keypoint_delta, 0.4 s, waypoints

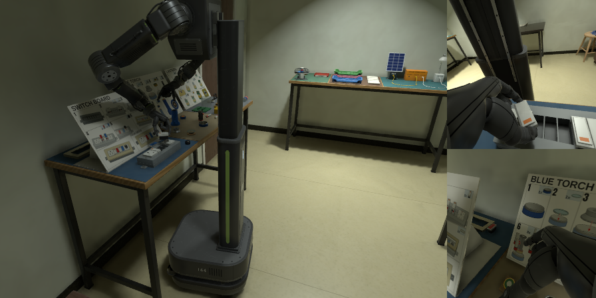R -321 397 1600, -14 80 -58, -96 3 26, 61, tips 13 -11 103, 13 89 104, 5 37 62, -8 33 56, -18 33 50. L -284 478 1272, 9 88 -47, -98 0 -19, 25, tips 13 -15 104, 13 -68 105, 6 -37 53, -9 -35 47, -18 -35 43. Base. Camera 567, 0 40 92, 100 1 0

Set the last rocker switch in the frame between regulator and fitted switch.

R500500500496500501504500499t500500500i500500500m500500500r500500500l500500500 L519500476474500513445500486t502480495i502520496m500500500r500500500l500500500 B500500500
